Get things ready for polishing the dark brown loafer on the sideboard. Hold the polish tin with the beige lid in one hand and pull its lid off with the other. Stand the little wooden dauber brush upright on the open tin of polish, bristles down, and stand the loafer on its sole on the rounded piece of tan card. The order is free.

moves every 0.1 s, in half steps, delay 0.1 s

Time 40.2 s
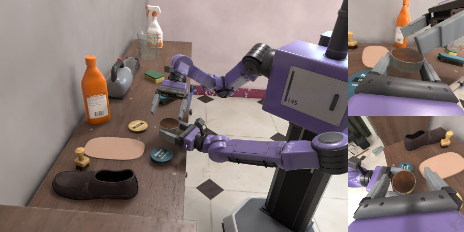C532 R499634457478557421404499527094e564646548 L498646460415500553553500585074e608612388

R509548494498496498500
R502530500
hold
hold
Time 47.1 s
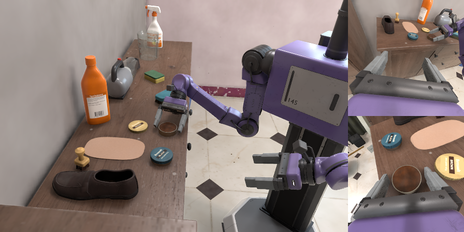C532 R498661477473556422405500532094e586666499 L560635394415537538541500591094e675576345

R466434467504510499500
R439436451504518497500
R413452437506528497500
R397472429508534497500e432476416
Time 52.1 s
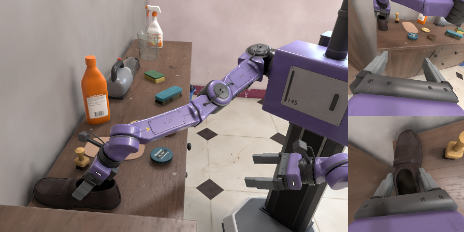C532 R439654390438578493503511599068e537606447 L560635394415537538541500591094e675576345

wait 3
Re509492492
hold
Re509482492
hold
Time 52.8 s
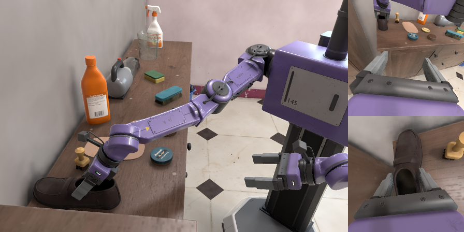C532 R439654390438578493503511599068e538605446 L560635394415537538541500591094e675576345

R502498500e503482495
Re503486495
hold
Re500484498
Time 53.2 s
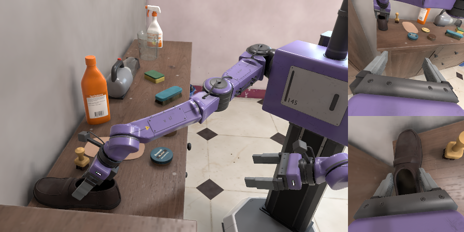C532 R439654390438578493503511599068e538602445 L560635394415537538541500591094e675576345

hold
Re498480500
hold
Re498480502
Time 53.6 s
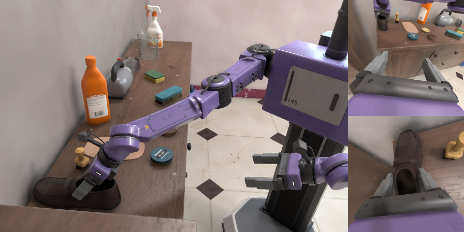C532 R439654390438578494503511599068e538600445 L560635394415537538541500591094e675576345

R502490500
R506464499500498500500e516454485
R512434500500496500500e533432477
R520400499500494500500
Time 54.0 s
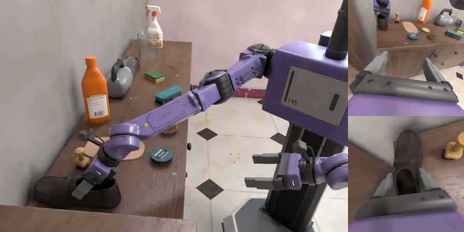C532 R439652390438578493503511599068e538596445 L560635394415537538541500591094e675576345

R527382504500494500500
R527372516500492500500
R527386540500492500500
R525412577e562388508
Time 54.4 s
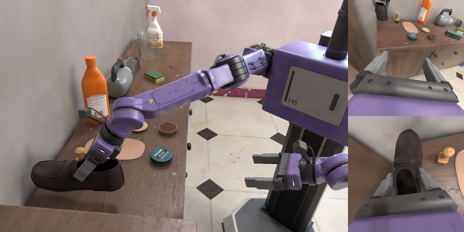C532 R443633390439579490499511599068e547579440 L560635394415537538541500591094e675576345

R523444608500496502500e555382526
R522474624500496500500e539388542
R521492630e524402551
R519500633502498498500e513414559
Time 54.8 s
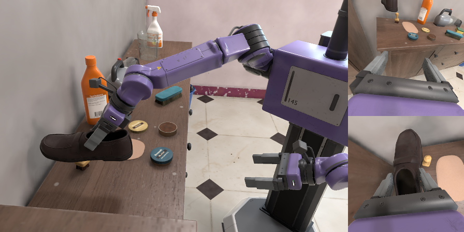C532 R448621407439578487494512599068e557558444 L560635394415537538541500591094e675576345

R517502633502498500500
R517508633500498500500
R518522627e489444571
R516550613500498500500e474462565
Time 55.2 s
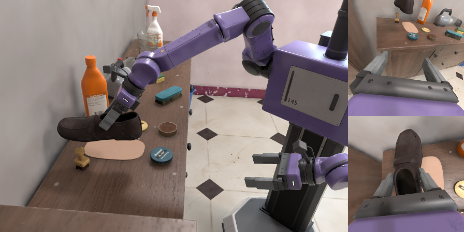C532 R451621430439578486492511599068e559542456 L560635394415537538541500591094e675576345

R512580589
R507604558
R504608528
R502592510
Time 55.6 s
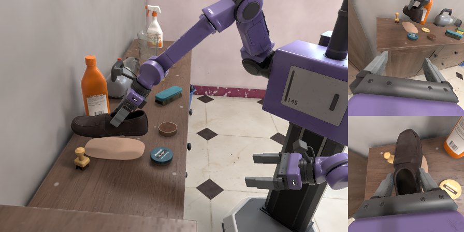C532 R454634448439578486491511599068e551537468 L560635394415537538541500591094e675576345

R502562502
R502528500
hold
hold
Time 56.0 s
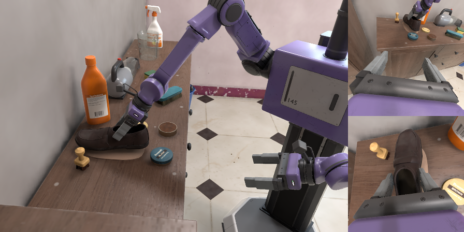C532 R454648449439578486491511599068e542542472 L560635394415537538541500591094e675576345

hold
hold
R500510500
R500522500
R502530502
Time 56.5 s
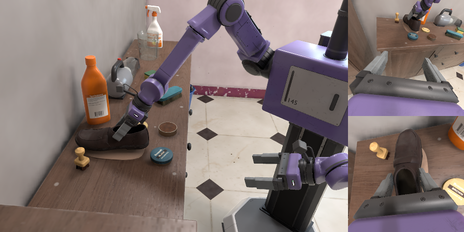C532 R454648449439578486491511599068e541542473 L560635394415537538541500591094e675576345

R500528502
hold
R502506500
hold
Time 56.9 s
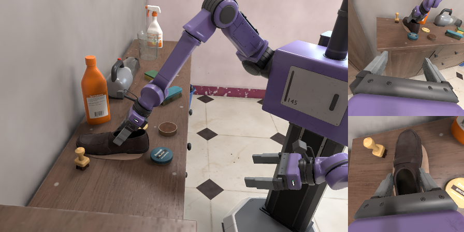C532 R454653449439578486491511599068e537544474 L560635394415537538541500591094e675576345

hold
hold
hold
hold
R500500500500500500526
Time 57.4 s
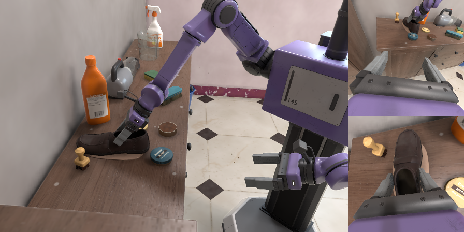C532 R455653449439578486491511599068e537544474 L560635394415537538541500591094e675576345

hold
hold
hold
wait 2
R504476501
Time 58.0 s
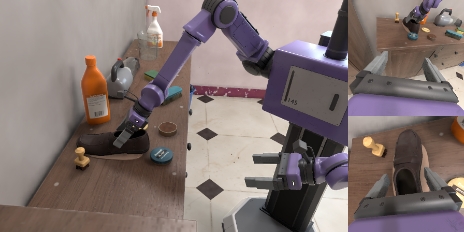C532 R455653449439578486491511599094e537544474 L560635394415537538541500591094e675576345

R508448501
R512412496500496502500
R508400489501490504500
R486422474503478508500
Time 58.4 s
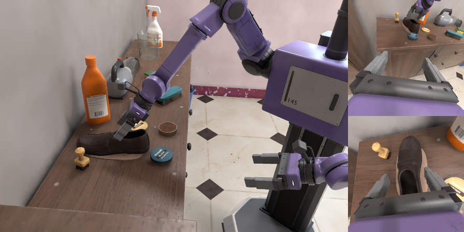C532 R456643449439578485490511599094e543540473 L560635394415537538541500591094e675576345

R461460462504468512500
R446494452504462514500
R441506451503460516500
R443506450501460516500
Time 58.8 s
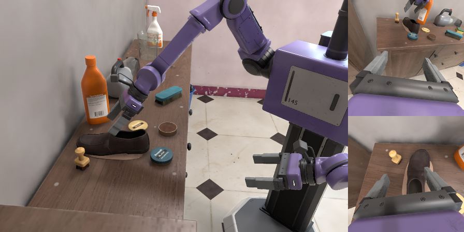C532 R449635441438574475470507595094e543538477 L560635394415537538541500591094e675576345

R447502450499460516500
R448502452499460516500
R448504456499462516500
R458504464498468514500
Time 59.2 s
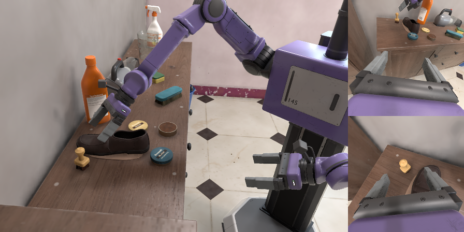C532 R440636432439568459446502584094e531546488 L560635394415537538541500591094e675576345

R470502475498478511500
R483500484497488507500
R495498493498494502500
hold
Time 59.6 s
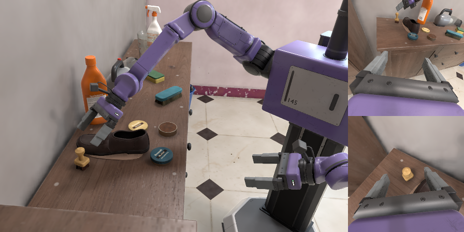C532 R434637428441564451436500577094e523553495 L560635394415537538541500591094e675576345

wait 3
R500500500
hold
R500502500
hold
hold
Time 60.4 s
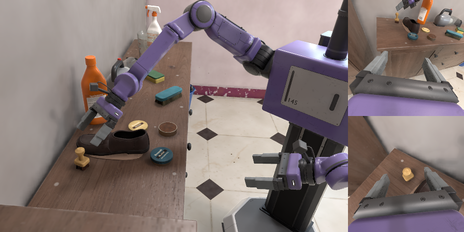C532 R434637428441564451435500576094e523554495 L560635394415537538541500591094e675576345

hold
R491518491500500500474
R479536483
R470554475
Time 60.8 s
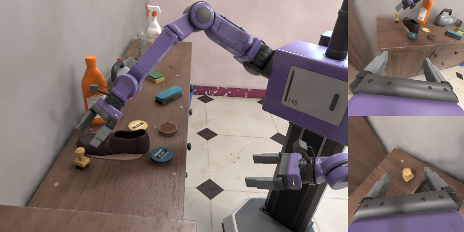C532 R433638427442564451435500576080e523555495 L560635394415537538541500591094e675576345

R467558471
R469554473
R476542478e487548468
R486524488e495528479
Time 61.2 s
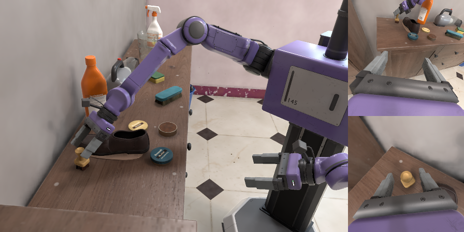C532 R427649422442565451435500576068e518565489 L560635394415537538541500591094e675576345

hold
R500500498
hold
hold
R500500500500500500460
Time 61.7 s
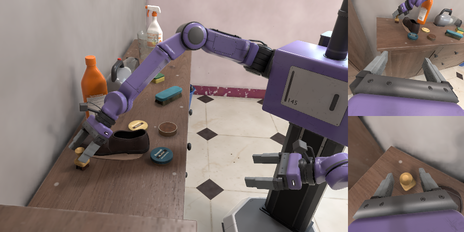C532 R426651421441564451435500576068e517569486 L560635394415537538541500591094e675576345

R500500500500500500460
R500500500500500500460
R500500500500500500468
hold
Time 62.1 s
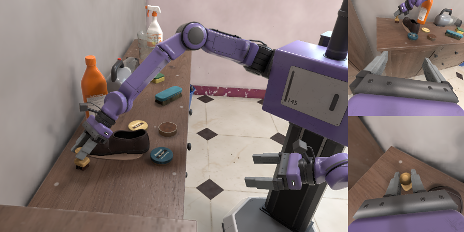C532 R426651421441564451435500576029e517569486 L560635394415537538541500591094e675576345

hold
R502474502
R508446501500504500500
R535422501500512500500
R565420504500522500500
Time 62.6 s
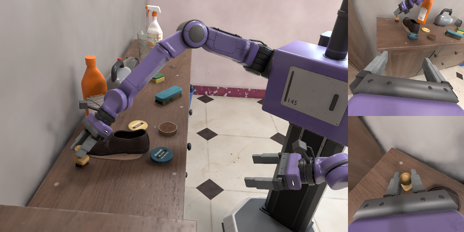C532 R426647421441564451436500577029e518566486 L560635394415537538541500591094e675576345

R595442509500532500500
R613470512500540500500e577410473
R624494514502544500500e579426463
R626502516502546500500e587438448
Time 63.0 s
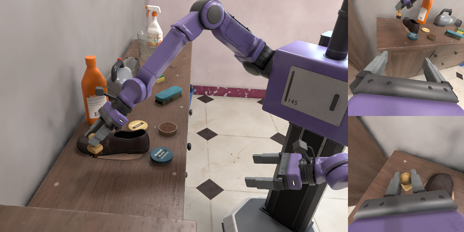C532 R441635422433564461450500587029e530548483 L560635394415537538541500591094e675576345

R626502518502546500500e597448436
R625502522502546500500
R617500532502546500500
R608500543502548498500
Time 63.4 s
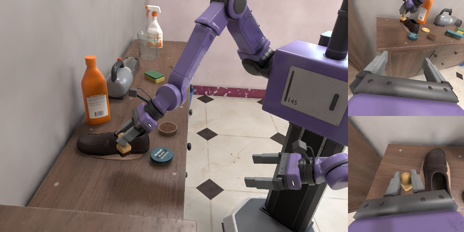C532 R464635424425564482476500597029e546538473 L560635394415537538541500591094e675576345

R596500555500548498500e582480471
R585500565500546500500e566482485
R574498579502546500500
R561496591502546500500
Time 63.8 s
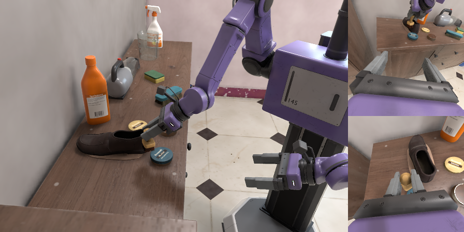C532 R483635433423564504505501600029e562533466 L560635394415537538541500591094e675576345

R547496606502548498500
R535494618500546498500
R523492630500546500500e513482528
R518494637502546500500
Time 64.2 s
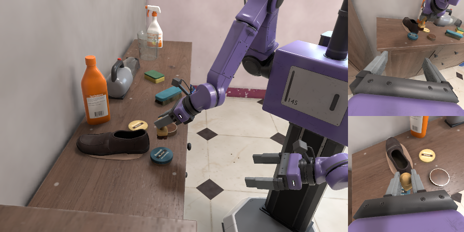C532 R492634451428564525533500594029e570530468 L560635394415537538541500591094e675576345

R516504635502546500500
R514518623502542500500
R510532588502530500500
R506542550502518500500
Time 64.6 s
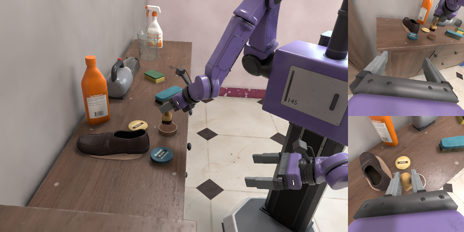C532 R496634475437564544558500581029e570528472 L560635394415537538541500591094e675576345

R503532520
hold
hold
hold
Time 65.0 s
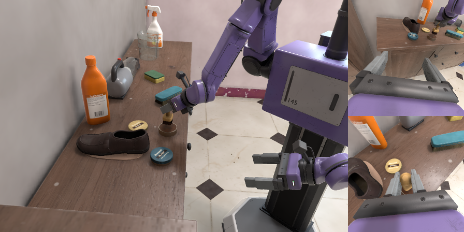C532 R496640482441564550564500577029e568531467 L560635394415537538541500591094e675576345

hold
R500512500
R500522500e486512488
R500528500e485516482
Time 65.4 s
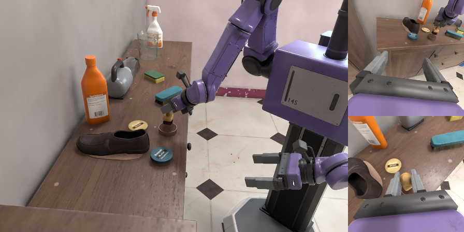C532 R496640482441564550564500577029e567531467 L560635394415537538541500591094e675576345

R500526500e487516482
R500518500e494510485
Re497504492
hold
